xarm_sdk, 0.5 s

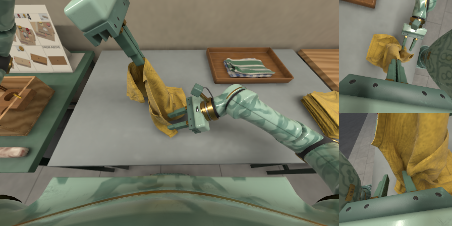R 342 -8 909, 0 82 -57, 100 0 0, 37. L 404 71 1110, 4 -34 -94, -100 -1 -4, 2. Base. Head 0 60. Camera 168 0 1272, 50 0 -87, 0 -100 0
right.set_servo_cartesian([341.9, -7.9, 908.6, -179.7, -55.4, 89.9])
right.set_gripper_position(285)
left.set_servo_cartesian([404.0, 70.6, 1110.4, -177.8, -20.1, -90.3])
left.set_gripper_position(18)
base.move(0.0, 0.0, 0.0)
head.move(0.0, 60.3)

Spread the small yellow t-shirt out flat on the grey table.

right.set_servo_cartesian([343.2, 9.5, 895.8, -179.7, -55.2, 89.8])
left.set_servo_cartesian([404.1, 70.7, 1110.5, -177.8, -20.1, -90.3])
left.set_gripper_position(20)
base.move(0.0, -0.1, 0.0)
